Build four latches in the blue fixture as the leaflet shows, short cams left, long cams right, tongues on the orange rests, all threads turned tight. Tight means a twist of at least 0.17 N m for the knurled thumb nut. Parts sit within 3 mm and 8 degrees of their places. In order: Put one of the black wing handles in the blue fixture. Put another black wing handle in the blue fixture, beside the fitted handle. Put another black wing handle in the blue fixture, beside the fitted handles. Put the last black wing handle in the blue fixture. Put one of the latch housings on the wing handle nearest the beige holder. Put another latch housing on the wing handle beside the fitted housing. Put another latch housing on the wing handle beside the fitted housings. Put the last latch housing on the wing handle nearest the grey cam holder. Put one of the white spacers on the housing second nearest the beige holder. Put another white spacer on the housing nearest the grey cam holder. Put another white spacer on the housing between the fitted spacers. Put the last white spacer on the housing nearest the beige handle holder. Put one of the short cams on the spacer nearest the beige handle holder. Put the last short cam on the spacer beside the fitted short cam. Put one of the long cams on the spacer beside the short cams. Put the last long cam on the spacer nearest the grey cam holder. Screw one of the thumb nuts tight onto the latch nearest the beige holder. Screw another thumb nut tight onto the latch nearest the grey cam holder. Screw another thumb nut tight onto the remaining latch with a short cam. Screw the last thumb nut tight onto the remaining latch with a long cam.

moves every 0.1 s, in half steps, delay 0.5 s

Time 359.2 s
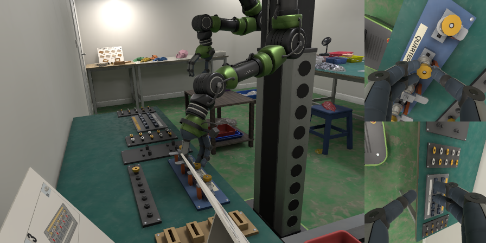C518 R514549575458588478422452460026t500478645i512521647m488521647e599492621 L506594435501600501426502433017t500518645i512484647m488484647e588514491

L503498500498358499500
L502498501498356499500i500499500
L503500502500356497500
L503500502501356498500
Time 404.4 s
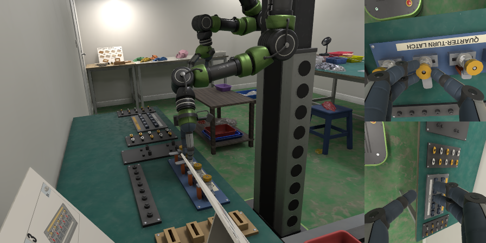C518 R514549575458588478422452460026t500478645i512521647m488521647e599492621 L501594454501600504500503400015t500516645i512483647m488485647e581514487

L497500498498542506500
hold
hold
Lt500494498i500507497m500504498
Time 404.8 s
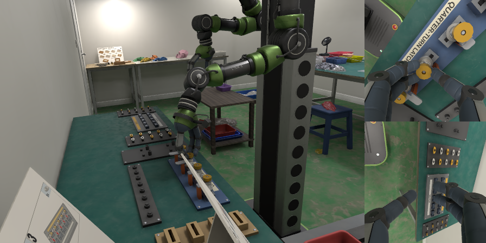C518 R514549575458588478422452460026t500478645i512521647m488521647e599492621 L500594454504600502432504427015t500516645i512483647m488485647e590514490

hold
hold
Li500507498m500505499
hold
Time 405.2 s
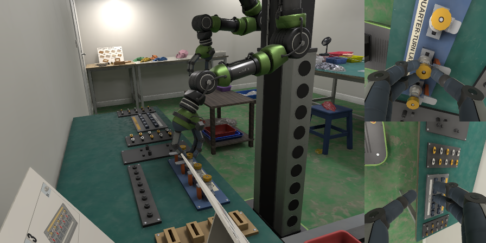C518 R514549575458588478422452460026t500478645i512521647m488521647e599492621 L500594454502600501412502453015t500516645i512483647m488485647e592514491

L498498499
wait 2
L500500500500498500500t500494498i500507498m500504498
L501500498500492500500t500498499i500503499m500502499
L501500498500464500500t500501500i500499500m500499500
